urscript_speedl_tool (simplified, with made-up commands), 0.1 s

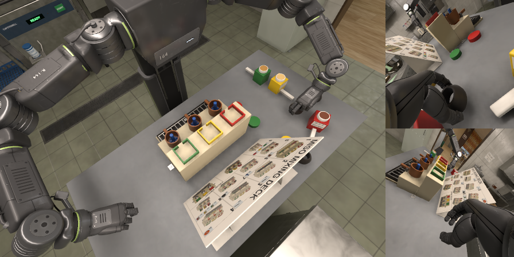R -248 549 31, 0 100 0, 95 0 31, 22, tips 13 22 104, 20 57 105, 6 56 105, -9 34 55, -18 33 50. L 392 710 461, 0 100 0, 79 0 62, 51, tips 12 -7 105, 20 -71 105, 6 -70 105, -8 -33 49, -18 -34 44. Base. Camera 750, -9 88 47, 99 10 0

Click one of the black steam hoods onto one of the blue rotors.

right: speedl(in_tool([0.000, 0.000, 0.000, 0.00, 0.00, 0.00]), a=5)
right: rq_move(186)
right: set_thumb([0.000, 0.000, 0.000])
right: set_index([0.000, 0.000, 0.000])
right: set_middle([0.000, 0.000, 0.000])
right: set_ring([0.000, 0.000, 0.000])
right: set_little([0.000, 0.000, 0.000])
left: speedl(in_tool([0.086, -0.182, -0.202, -0.01, 0.00, 0.05]), a=5)
left: rq_move(140)
left: set_thumb([0.000, 0.000, 0.000])
left: set_index([0.000, 0.000, 0.000])
left: set_middle([0.000, 0.000, 0.000])
left: set_ring([0.000, 0.000, 0.000])
left: set_little([0.000, 0.000, 0.000])
set_base([0.000, 0.000, 0.00])
